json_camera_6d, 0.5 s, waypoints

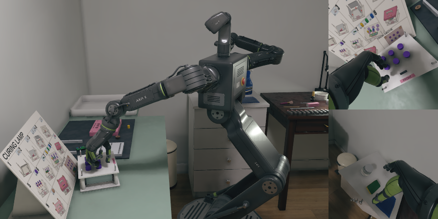R 387 -300 2184, 1 94 33, -34 -31 89, 96, tips 15 -12 123, 21 106 124, 4 106 125, -13 107 122, -28 104 102. L -241 200 1220, 19 92 35, 94 -27 19, 24, tips 15 -26 124, 23 -65 125, 7 -67 125, -10 -40 66, -21 -39 59. Base. Camera 661, -2 -95 -31
{"right": {"position": [0.387, -0.300, 2.184], "rotation": [-0.939, 0.118, -0.322, -0.343, -0.306, 0.888], "gripper": 0.096, "thumb": [0.015, -0.012, 0.123], "index": [0.021, 0.106, 0.124], "middle": [0.004, 0.106, 0.125], "ring": [-0.013, 0.107, 0.122], "little": [-0.028, 0.104, 0.102]}, "left": {"position": [-0.241, 0.200, 1.220], "rotation": [-0.266, -0.300, 0.916, 0.945, -0.269, 0.186], "gripper": 0.024, "thumb": [0.015, -0.026, 0.124], "index": [0.023, -0.065, 0.125], "middle": [0.007, -0.067, 0.125], "ring": [-0.010, -0.040, 0.066], "little": [-0.021, -0.039, 0.059]}, "base": [0.000, 0.000, 0.000]}

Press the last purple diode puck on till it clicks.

{"right": {"position": [0.387, -0.300, 2.185], "rotation": [-0.939, 0.118, -0.321, -0.343, -0.306, 0.888], "gripper": 0.096, "thumb": [0.015, -0.012, 0.123], "index": [0.021, 0.106, 0.124], "middle": [0.004, 0.106, 0.125], "ring": [-0.013, 0.107, 0.122], "little": [-0.028, 0.104, 0.102]}, "left": {"position": [-0.236, 0.226, 1.230], "rotation": [-0.265, -0.295, 0.918, 0.942, -0.282, 0.181], "gripper": 0.027, "thumb": [0.015, -0.027, 0.124], "index": [0.024, -0.070, 0.127], "middle": [0.007, -0.067, 0.125], "ring": [-0.010, -0.041, 0.065], "little": [-0.021, -0.039, 0.059]}, "base": [0.000, 0.000, 0.000]}
